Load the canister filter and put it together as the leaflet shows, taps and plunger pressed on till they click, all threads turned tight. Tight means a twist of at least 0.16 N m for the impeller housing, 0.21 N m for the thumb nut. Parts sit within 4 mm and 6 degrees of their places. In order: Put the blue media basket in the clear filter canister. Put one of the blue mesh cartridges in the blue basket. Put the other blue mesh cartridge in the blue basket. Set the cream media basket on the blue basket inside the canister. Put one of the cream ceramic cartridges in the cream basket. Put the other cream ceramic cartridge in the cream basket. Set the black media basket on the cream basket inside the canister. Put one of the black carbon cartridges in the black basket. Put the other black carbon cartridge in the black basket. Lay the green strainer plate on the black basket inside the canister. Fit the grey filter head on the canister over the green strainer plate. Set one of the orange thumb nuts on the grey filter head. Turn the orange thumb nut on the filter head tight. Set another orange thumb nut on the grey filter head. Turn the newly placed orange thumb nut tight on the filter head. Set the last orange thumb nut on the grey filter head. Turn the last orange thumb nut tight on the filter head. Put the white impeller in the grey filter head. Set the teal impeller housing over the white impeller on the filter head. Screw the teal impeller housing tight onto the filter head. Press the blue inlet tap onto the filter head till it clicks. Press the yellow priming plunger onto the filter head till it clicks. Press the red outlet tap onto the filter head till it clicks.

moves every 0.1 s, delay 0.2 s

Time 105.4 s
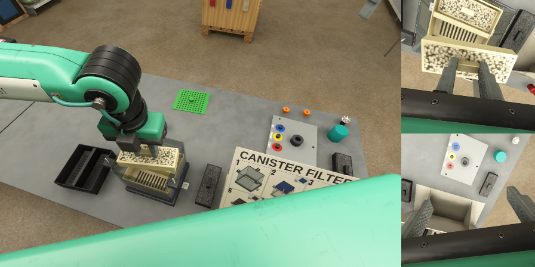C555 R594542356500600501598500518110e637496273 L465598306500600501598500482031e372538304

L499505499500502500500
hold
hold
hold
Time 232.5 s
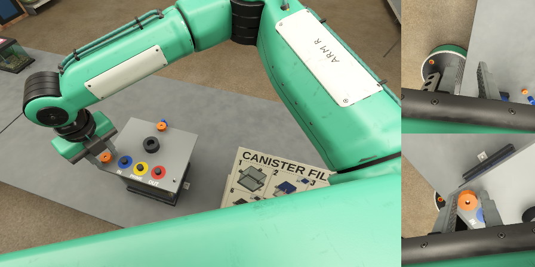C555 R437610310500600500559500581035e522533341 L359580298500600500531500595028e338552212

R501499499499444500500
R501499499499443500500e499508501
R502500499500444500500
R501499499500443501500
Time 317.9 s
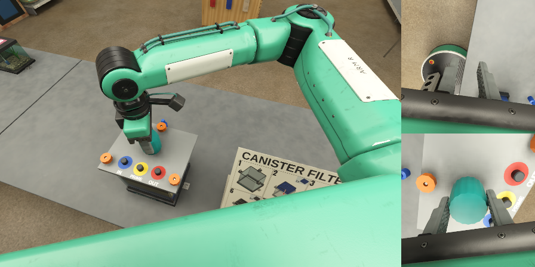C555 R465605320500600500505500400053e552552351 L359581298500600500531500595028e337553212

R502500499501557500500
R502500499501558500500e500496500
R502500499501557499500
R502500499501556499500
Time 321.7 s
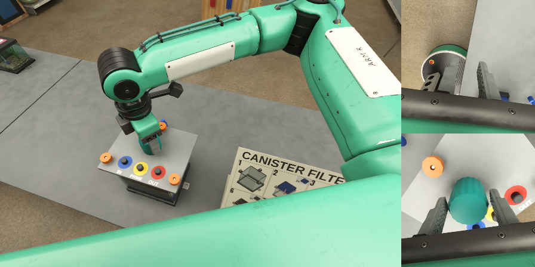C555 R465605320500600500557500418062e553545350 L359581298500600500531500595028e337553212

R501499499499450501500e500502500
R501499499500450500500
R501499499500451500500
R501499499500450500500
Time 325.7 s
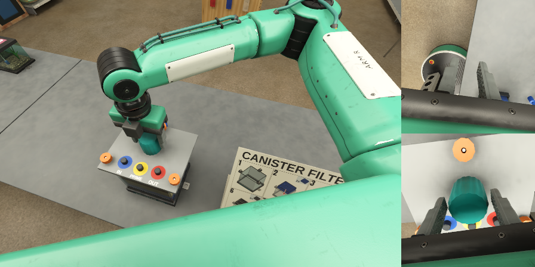C555 R465605320499600500597501475065e553547350 L359581298500600500531500595028e337553212

hold
R502485499
R502470500
R501465503500497500500e501479498
R500470510500494500500
R499485524500486500500
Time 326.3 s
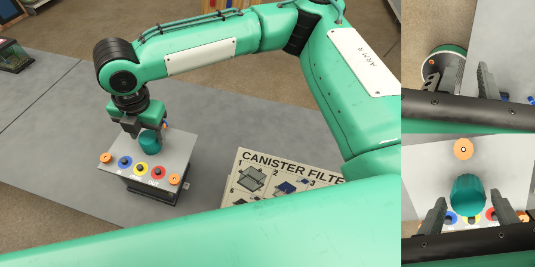C555 R465599320499600500597501475065e553544350 L359581298500600500531500595028e337553211

R498503538500478500500
R498519547500473500500
R498528548500471500500
R498534547500471500500
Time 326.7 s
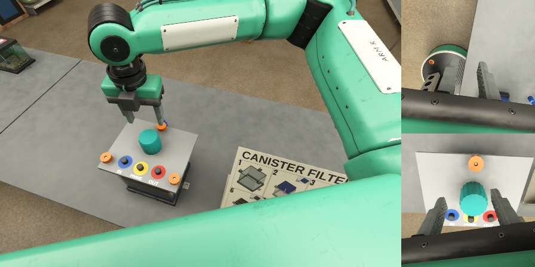C555 R464593330500600500600500495065e555541350 L359581298500600500531500595028e337553212

R497537545501473501500e499521501
R497541543501475501500e497521500
R498544540501476500500e494523499
R499547534501479500500e491525499 Le500502503
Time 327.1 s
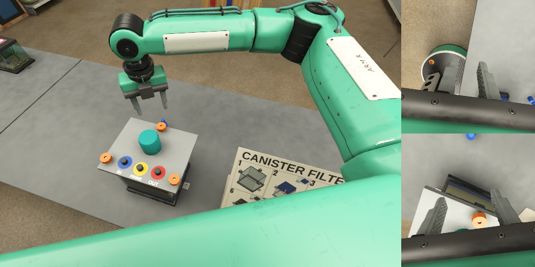C555 R463607350500600499593501535065e556551351 L359581298500600500531500595028e337553211

R498546528501483501500e491525498
R499541518501488501500e491523498
R500530509501494500500e492515498
R501517502
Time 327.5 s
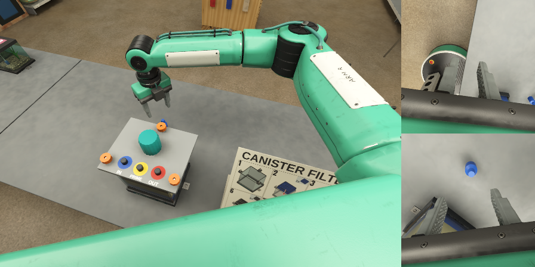C555 R462626366500600499578500562065e553561350 L359581298500600500531500595028e337553211

hold
R500499499500499501500
hold
R501499499500500500500
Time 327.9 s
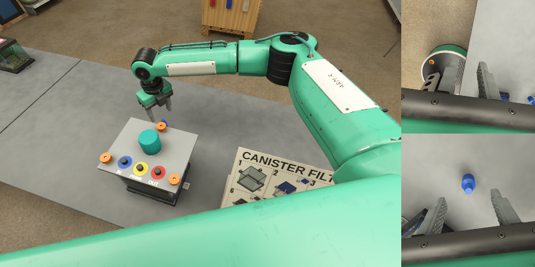C555 R462635368500600500575500566065e552565350 L359580298500600500531500595028e337553211

R502501499500501500479
R502512499
R503523500
R502530499
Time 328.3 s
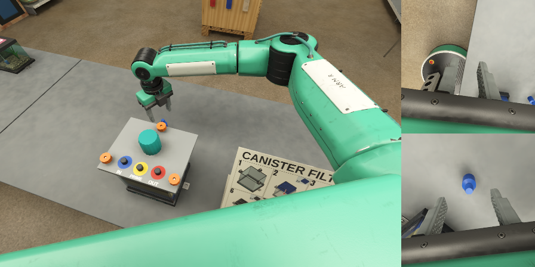C555 R462635368500600500575500567062e552565350 L359580298500600500531500595028e337553211

R501530499
R501528499
R501523499501500500500
R501513499
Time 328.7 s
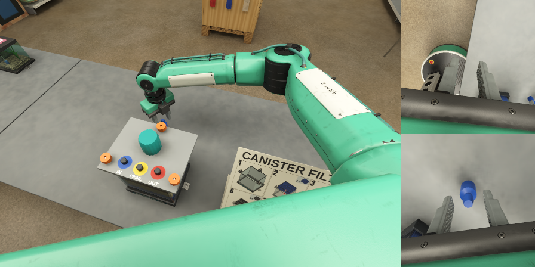C555 R462647368500600499575500566044e551572348 L359580298500600500531500595028e337552211

hold
hold
hold
hold
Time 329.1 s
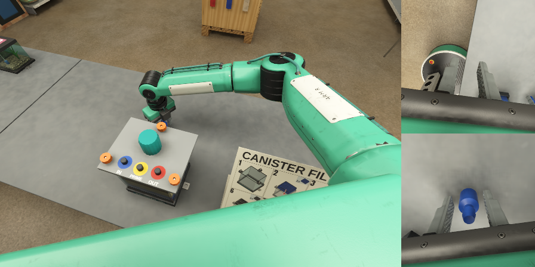C555 R462654368500600500575500566044e550576348 L359580298500600500531500595028e337553211

R501499500500500500470
Re498497500
hold
hold
hold
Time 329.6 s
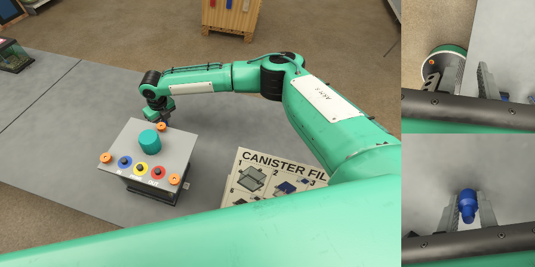C555 R462654369500600500575500566026e550575348 L359580298500600500531500595028e337552211

hold
R501481499
R501462498500499500500
R500445494500498500500e506473505
R499439488500497500500e504467505
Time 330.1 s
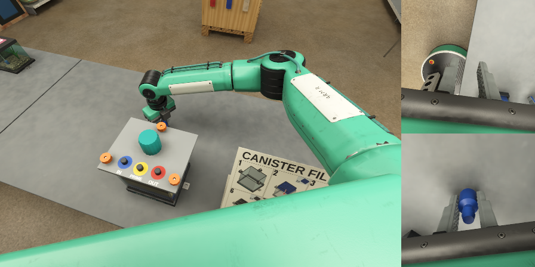C555 R462651368500600500575500567026e550574348 L359581298500600500531500595028e337553211

R497436481500496500500e500466504
R496439474499494500500e500470502
R494443467499492500500e496472501
R493446461500491500500e492472500 Le499501502
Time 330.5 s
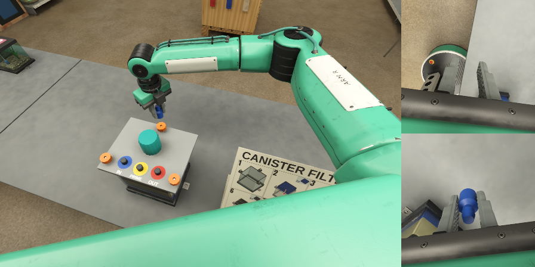C555 R461626364500600501572500570026e553560350 L359581298500600500531500595028e337553211

R491453455500489500500e487475498
R490457450500488500500 Le500499502
R489464445499487500500
R489468442499486500500
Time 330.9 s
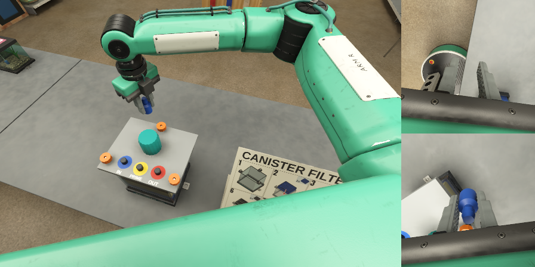C555 R457603348499600501561500579026e551547350 L359580298500600500531500595028e337552212

R489478438500485500500
R488485440500485500500
R491497451499488500500
R494506466499492500500
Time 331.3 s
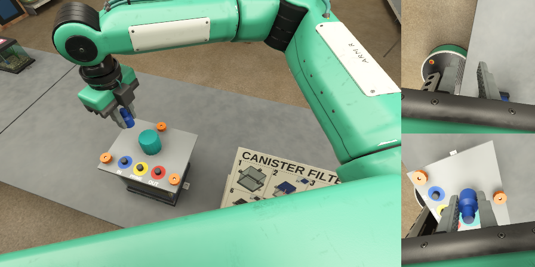C555 R452591323499600501544500590026e541540348 L359581298500600500531500595028e337553212

R498507483500496500500
hold
R501499499
hold
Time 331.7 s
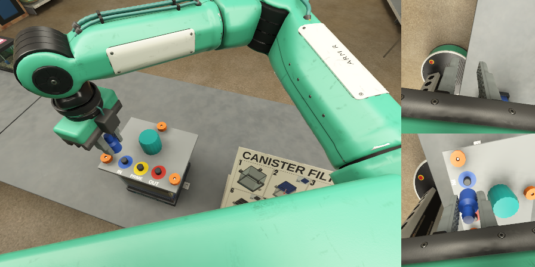C555 R449591308500600501532499595026e533541347 L359581298500600500531500595028e338552212

hold
hold
hold
R501502499
R501512499
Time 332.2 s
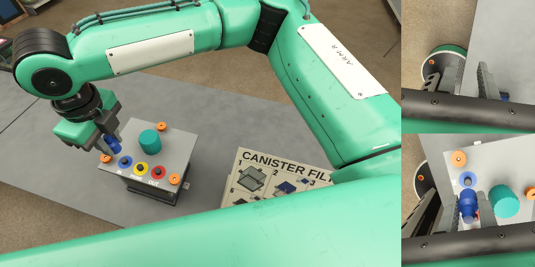C555 R448591308500600500532500595026e533541347 L359581298500600500531500595028e338552212

R501523499
R501527499
R501526499
R501520499
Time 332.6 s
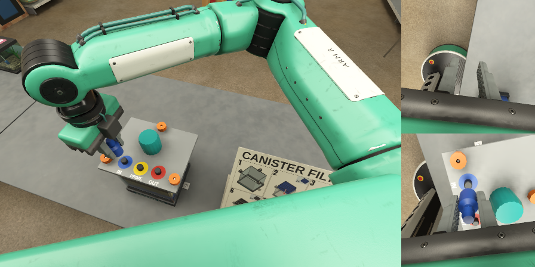C555 R448597308500600500532500595026e533544347 L359581298500600500531500595028e338552212

R501514499
R501507499
hold
hold
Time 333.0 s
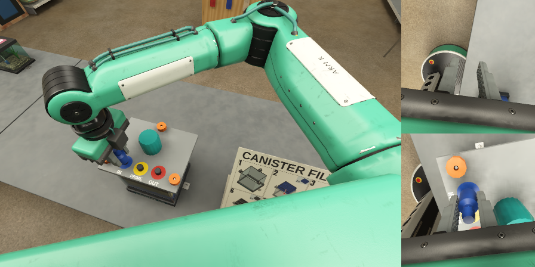C555 R448606308500600500532500595026e532549347 L359581298500600500531500595028e338552212

hold
R502502499
R502506499
R501508499
R501507499
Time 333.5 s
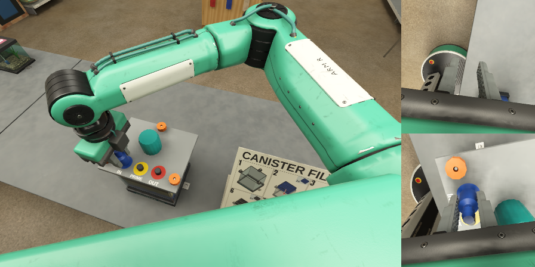C555 R448608308500600500532500595026e532550347 L359581298500600500531500595028e338552212

R501509499
R501512499
R501513499
hold
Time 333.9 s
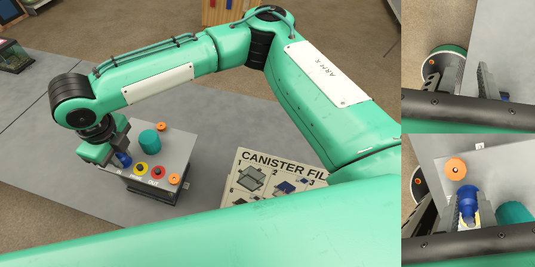C555 R448609309500600501532499595026e532551347 L359581298500600500531500595028e337553212

hold
R501505499
R501499499
R501497499
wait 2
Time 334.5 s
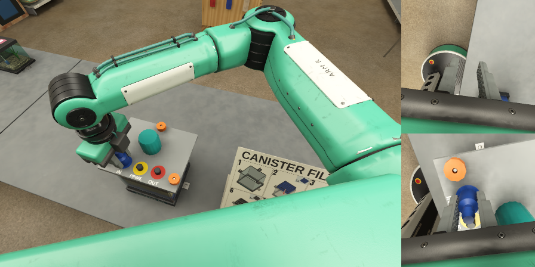C555 R448609308500600501532500595026e532551347 L359581298500600500531500595028e337552212

hold
R501499499
hold
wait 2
R501499499500500500512
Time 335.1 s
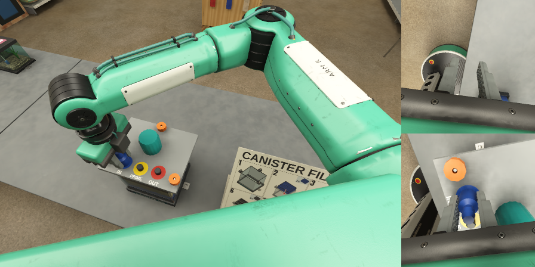C555 R448609308500600501532499595026e532551347 L359581298500600500531500595028e337552212

hold
hold
hold
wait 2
R502480499500500500506
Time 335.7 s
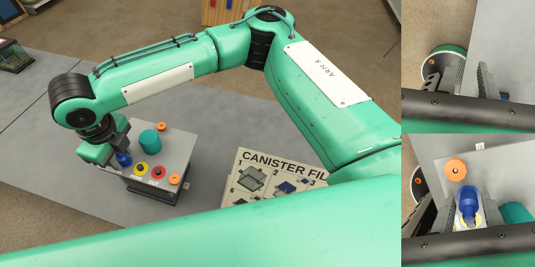C555 R448609308500600501532499595038e532551347 L359581298500600500531500595028e338552212

R501462499
R501457499
R501464499
R501478500
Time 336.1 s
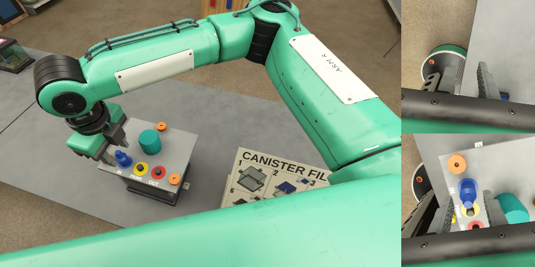C555 R448599308500600501532500595044e533547347 L359581298500600500531500595028e338552212

hold
hold
hold
hold
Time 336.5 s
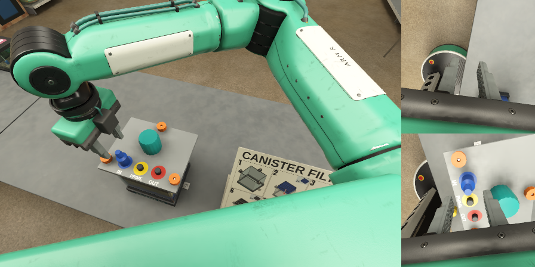C555 R448591308500600500532500595044e533542347 L359581298500600500531500595028e338552212

B495504494
B487512483
B477521469
B469528459
B463535450
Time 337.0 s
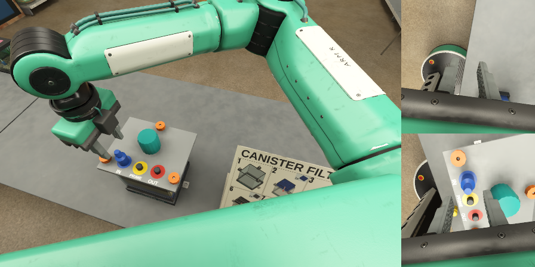C555 R448591308500600500532500595044e532542345 L359581298500600499531501595028e337552210

B458541443
R501499500 B455544439
B453545436
B453545435
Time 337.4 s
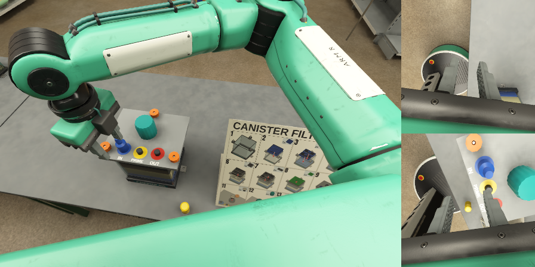C555 R448591308500600501532499595044e532542347 L358580298500600500531500595028e337553211

B456543439
B461538446
B466533453
B473525463
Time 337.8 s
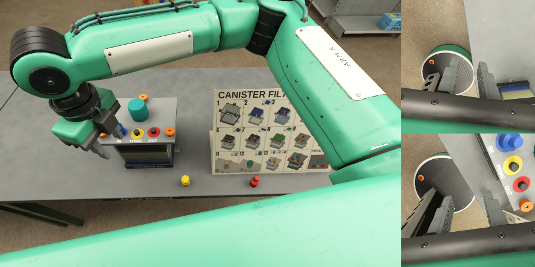C555 R448591309500600501532499595044e532542347 L359581299500600500531500595028e337553213

B481517475
B491508488
hold
hold
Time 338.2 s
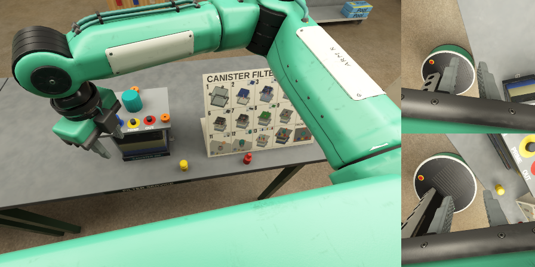C555 R448591309500600501532499595044e533542348 L359581299500600500531500595028e338552213

hold
hold
hold
hold
